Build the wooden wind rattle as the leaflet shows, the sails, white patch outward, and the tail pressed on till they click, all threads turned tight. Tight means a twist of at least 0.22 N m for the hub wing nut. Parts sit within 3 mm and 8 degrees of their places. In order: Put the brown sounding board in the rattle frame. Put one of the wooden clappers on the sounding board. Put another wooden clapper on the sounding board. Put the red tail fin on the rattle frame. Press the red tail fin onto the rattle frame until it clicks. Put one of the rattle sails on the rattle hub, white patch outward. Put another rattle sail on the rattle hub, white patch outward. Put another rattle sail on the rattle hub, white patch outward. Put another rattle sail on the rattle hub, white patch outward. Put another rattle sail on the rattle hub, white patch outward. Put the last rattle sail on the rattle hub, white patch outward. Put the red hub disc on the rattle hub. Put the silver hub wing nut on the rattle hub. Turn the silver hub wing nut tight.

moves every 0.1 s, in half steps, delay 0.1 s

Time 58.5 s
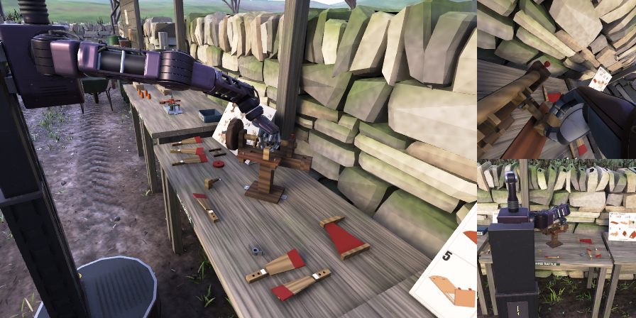C526 R526593464499600493594498466021t514521604i521556605m505555605r492536547l482535543e458526430

Rt499489500i500511500m500513500r500497503l500500503
Rt499493500i499508500m500509500r500498505l500499503
Rr500499503l501498505
Rr500500502
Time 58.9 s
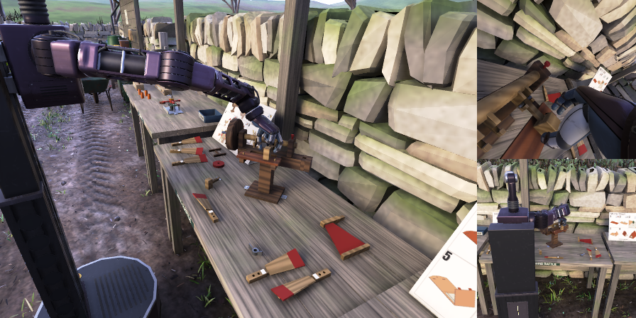C526 R526593464499600493594499466041t513512604i520566605m505566606r492534551l482534546e458526430

Rr500501503l500500502
Rl500500502
Rr500500503
hold
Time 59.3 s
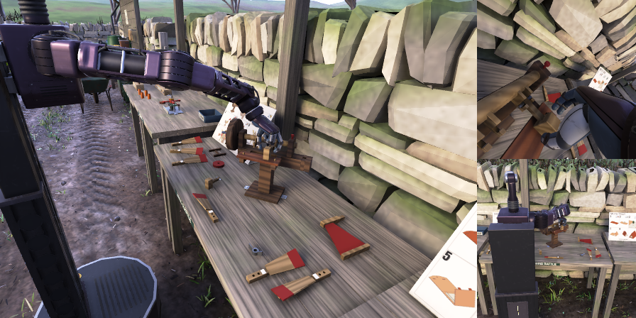C526 R526593464499600493594499466042t513512604i520566605m505566606r492534554l482533550e458526430

hold
Rr500499501
hold
R497486500
R497466500
R494440500e502462487
R490418501
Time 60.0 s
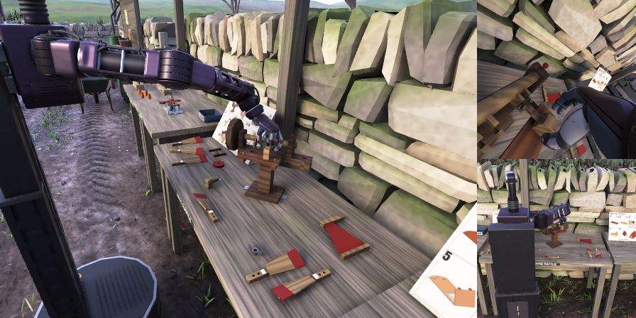C526 R526589464499600493594498466042t513512604i520566605m505566606r492533555l482533550e458523429

R466428505500496503500
R429468507500488506500
R401506510501482507500
R388528511503478509500
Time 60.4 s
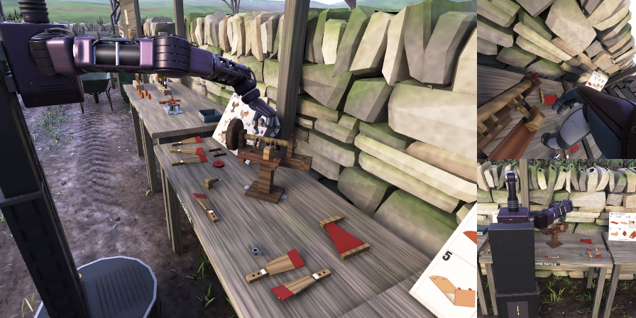C526 R518579465498600493595500470042t513512604i520566605m505566606r492533555l482533550e456517420

R387536512503476509500
R384540515500474508500
R385538516500470508500
R388536519500464506500e492508472
